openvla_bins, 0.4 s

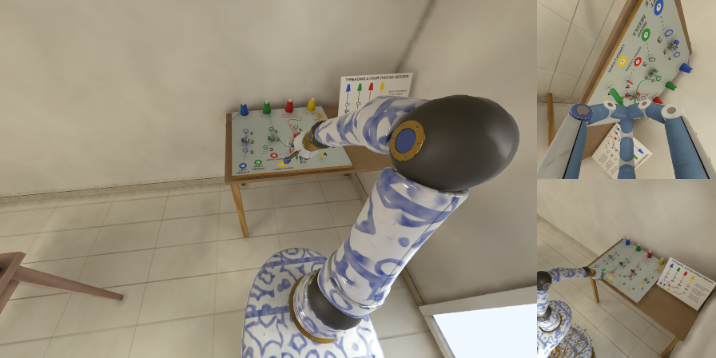R 119 -115 765, -11 1 99, -13 -99 0, 0, tips 0 -6 135, 7 4 135, -6 4 136. Base. Head -6 51. Camera 1516, 0 -62 -78

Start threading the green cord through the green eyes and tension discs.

128 128 128 128 128 128 1 128 128 128 128 128 128 128 128 128 128 128 128 128 128
